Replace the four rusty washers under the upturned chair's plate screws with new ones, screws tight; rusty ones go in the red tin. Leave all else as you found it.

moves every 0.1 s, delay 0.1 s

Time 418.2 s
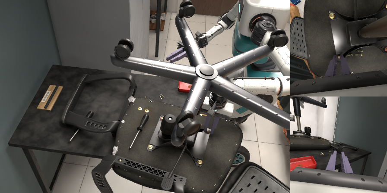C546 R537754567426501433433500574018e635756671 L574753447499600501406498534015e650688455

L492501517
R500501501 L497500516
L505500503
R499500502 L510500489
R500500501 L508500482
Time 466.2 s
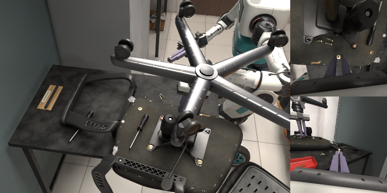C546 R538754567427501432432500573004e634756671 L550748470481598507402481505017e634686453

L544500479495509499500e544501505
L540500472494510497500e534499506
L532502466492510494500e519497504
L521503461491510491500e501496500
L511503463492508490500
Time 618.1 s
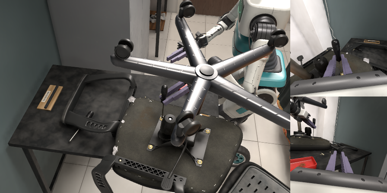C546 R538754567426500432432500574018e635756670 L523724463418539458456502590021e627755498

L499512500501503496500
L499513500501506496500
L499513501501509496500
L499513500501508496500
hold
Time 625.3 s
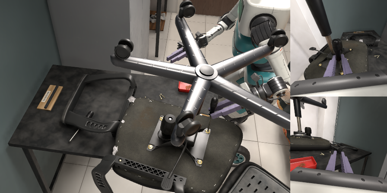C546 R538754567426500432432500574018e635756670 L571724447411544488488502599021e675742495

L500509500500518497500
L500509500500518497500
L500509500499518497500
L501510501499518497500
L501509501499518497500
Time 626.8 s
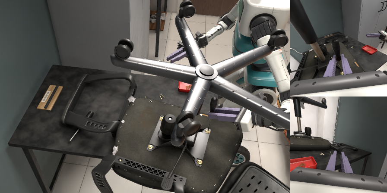C546 R537754567426500432432500574018e635756670 L571725448424545547553502585021e661728472

L501509499499503497500
L501509499499506497500
L501509500498508498500
L501509500498508498500
L501509500498506497500
hold
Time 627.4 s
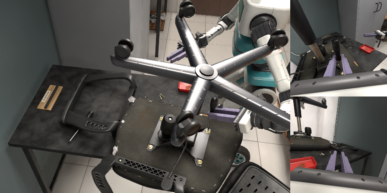C546 R538754567426500432432500574018e635756670 L571725448427544552559502581021e659726469

hold
L501509499499504498500
L501509499499506498500
L501510500498507498500
L501509500498508498500
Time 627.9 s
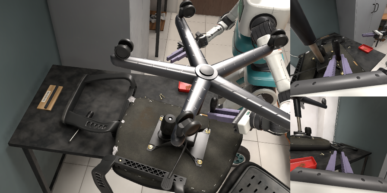C546 R538754567426500432432500574018e635756670 L571725448429544554561501579021e658725468

L501509500498508498500
L501509500498506497500
hold
hold
L501497499
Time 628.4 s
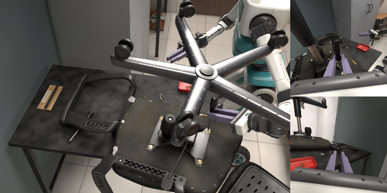C546 R537754567426500432432500574018e635756670 L571725449432545559566502575021e655723466

L501487499
L499485495498497498500
L497491490498489497500
L496496486498485497500
L495497484498483497500
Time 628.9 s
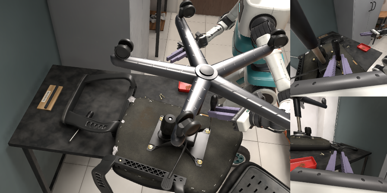C546 R537754567426500432432500574018e635756670 L571720446432549553562501578021e656721465

L495498484498482498500
L495498483498482498500
L495499483499482499500e513503507
L494499483499482499500
L495500483499482499500
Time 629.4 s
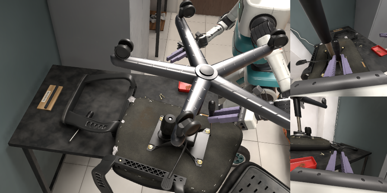C546 R537754567426500432432500574018e635756670 L568719437420554527533502594021e662723468

L495500483498482500500
L496500483498482501500
L496499483499482501500
L496499483499482502500
L496500484499482502500
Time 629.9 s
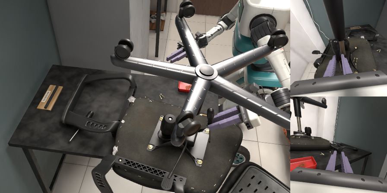C546 R537754567426500432432500574018e635756670 L565719426416555493495504600021e667726473

L496501484499482503500
L497501483499482503500
L497501483499483503500
L497502484499483504500
L497503484499482505500
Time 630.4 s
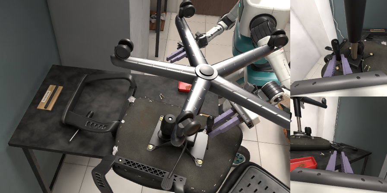C546 R537754567426500432432500574018e635756670 L563719417421550464461505592021e667730476

L498504485499483505500
L498503489499487504500
L499503492499491504500
L500502496499495502500
hold
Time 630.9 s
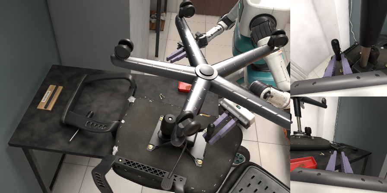C546 R537754567426500432432500574018e635756670 L563721411429543444439502580021e664735479

hold
hold
L497502497501499498500
L494503494502498497500
L493504494
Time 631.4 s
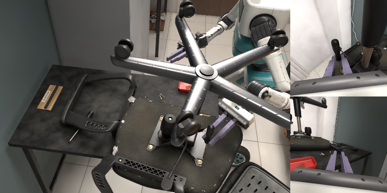C546 R537754567426500432432500574018e635756670 L561722409431545444438503578021e662734477

L494503496
L496503497
L497503497
L497503497
L497502498
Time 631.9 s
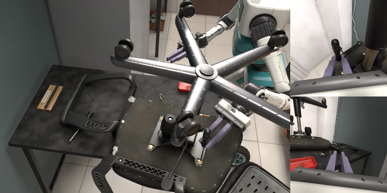C546 R537754567426500432432500574018e635756670 L559724407431546444438503578021e661734476

L499503500
L501503501
L501502501
hold
hold
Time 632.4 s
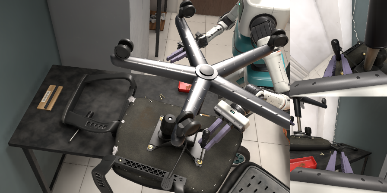C546 R537754567426500432432500574018e635756670 L559725408431545443438503578021e661734477

L500503500501500499500
L500508499502499498500
L500512499
L500513500502506498500
L500513500502514497500
L500513499503517497500
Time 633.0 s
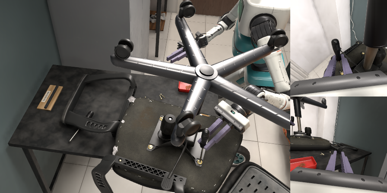C546 R538754567426500432432500574018e635756670 L558725408426545450446503584021e663733476

L501513499502517497500
L501513500501518496500
L500513500501518496500
L500513499501518496500
L501513500500518496500
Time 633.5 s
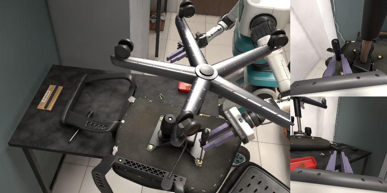C546 R538754567426500432432500574018e635756670 L558725408414545477475502597021e662728472

L501513500500519497500
L501512499500518497500
L501512499499515496500
L501512500498512496500
L501512499498511497500
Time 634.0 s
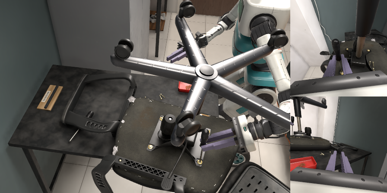C546 R537754567426500432432500574018e635756670 L558725409411545500500502600021e657724467

L501512499499511497500
hold
hold
hold
L501512498499504497500
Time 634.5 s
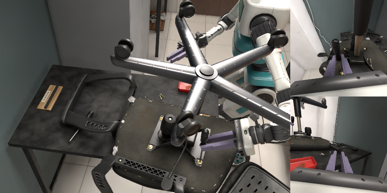C546 R538754567426500432432500574018e635756670 L558725409411545508510502600021e653721464

L501512499499506497500
L501512499498508497500
L501512499498508497500
L502512499499507497500
hold
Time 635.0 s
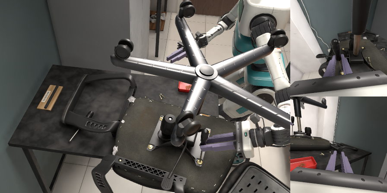C546 R537754567426500432432500574018e635756670 L558725409412545515518502598022e650718462

hold
L501500499
L502490500498503496500
L506488503494504498500
L511494506489504499500
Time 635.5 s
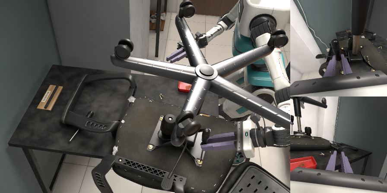C546 R537754567426500432432500574018e635756670 L559722410414549517522506597021e649715461

L515501507486506499500
L515503508485508499500
L515503508485509499500
L514504508485509499500
L513504507485509499500
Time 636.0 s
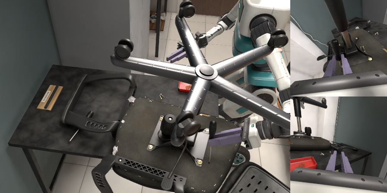C546 R537754567426500432432500574018e635756670 L567723414418555514536532588021e656718464

L512504507485510498500
L512506507486511498500
L511506506487511498500
L510506505487511498500e509497502
L510506504486511498500
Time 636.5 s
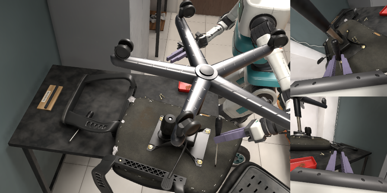C546 R537754567426500432432500574018e635756670 L573726417422562514552550570021e659719465

L509506504486511498500
L508507504487511498500
L508507503487512498500
L509508503486512498500
L509508503486511498500
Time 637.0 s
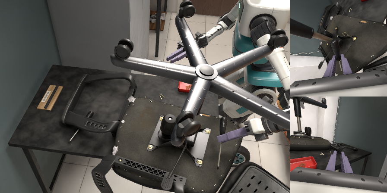C546 R537754567426500432432500574018e635756670 L578730419428568513567562541021e663718466

L508507503487511499500
L507507502487511499500
L507508501486511498500
L507508502486511498500
L507508502486511498500
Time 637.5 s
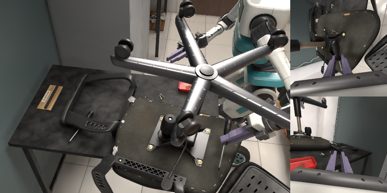C546 R537754567426500432432500574018e635756670 L582734420433574509574566508021e666719468

L508508501486510498500e504507506
L507508501486510498500e501512507
L507508502486510498500e503511508
L506508502485509497500
L506507502485508497500
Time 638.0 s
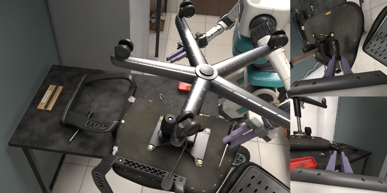C546 R537754567426500432432500574018e635756670 L586739421438578499576559472021e669724473

L506507502485507496500
L506508502484506495500
L504509503484506494500
L503509504485505493500
L502509505486503491500
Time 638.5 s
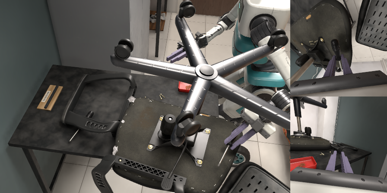C546 R537754567426500432432500574018e635756670 L589743423445582483576541450021e674725477

L499509508487501489500e500502501
L495509509489500487500e491504496
L491508510492498485500e485495486
L489508511494497485500
L490507510497497487500
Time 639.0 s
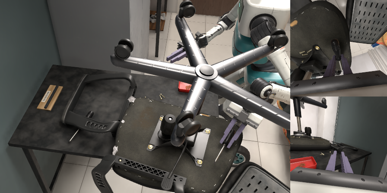C546 R537754567426500432432500574018e635756670 L586748427465587466582511444021e673725476

L492505508499498490500
L495502504500499495500
hold
hold
L500502501
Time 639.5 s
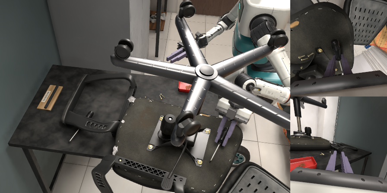C546 R537754567426500432432500574018e635756670 L583750430477590463584500446021e666719469

L500504501
L500505501
L501506501
L501505501
L500503500
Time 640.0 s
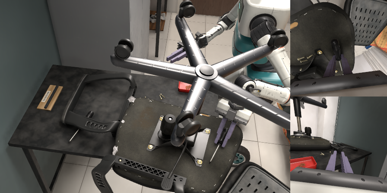C546 R537754567426500432432500574018e635756670 L583753430477590463584500446021e667720470

hold
hold
hold
L500502500500500500523
hold
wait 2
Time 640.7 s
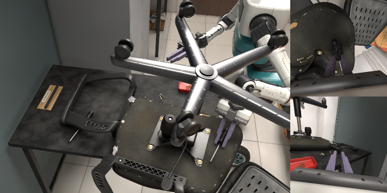C546 R537754567426500432432500574018e635756670 L583753430477590463584500446027e667720470

hold
hold
hold
hold
L499497500
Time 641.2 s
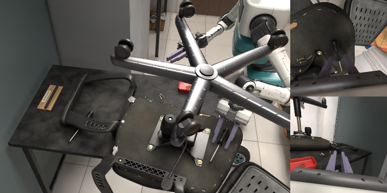C546 R537754567426500432432500574018e635756670 L583753430477590463584500446044e667720470

L499492500
L500486500
L501482500
L505483497499500501500
L514488491497500501500
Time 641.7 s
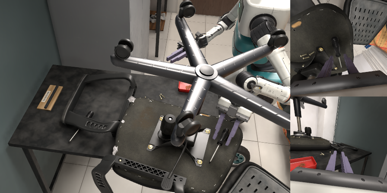C546 R537754567426500432432500574018e635756670 L584746430476590463584500446044e666719468

L522492486495500501500
L527495483493500502500
L530496482493500503500
L531497482493500503500
L530497481493499502500e519514524
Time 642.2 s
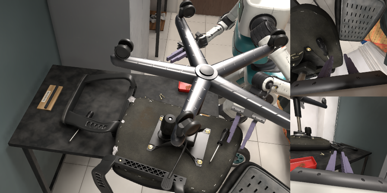C546 R537754567426500432432500574018e635756670 L599743421472584453584497446044e679722478

L530497481493500502500e511521526
L526498484493500502500e509517523
L521499487495499502500e510509518
L513499492497500501500e507503510
hold
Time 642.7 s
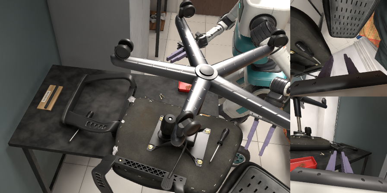C546 R537754567426500432432500574018e635756670 L611742414470577444585495447044e683729488

hold
L500500500
hold
hold
hold
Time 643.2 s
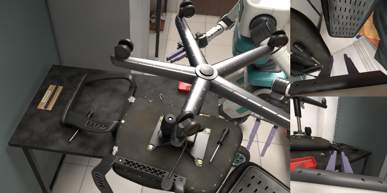C546 R537754567426500432432500574018e635756670 L612742413470577444584494447044e684729489

hold
hold
hold
hold
hold
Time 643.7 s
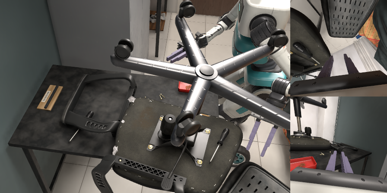C546 R537754567426500432432500574018e635756670 L612742413470577444584494447044e684729489

done
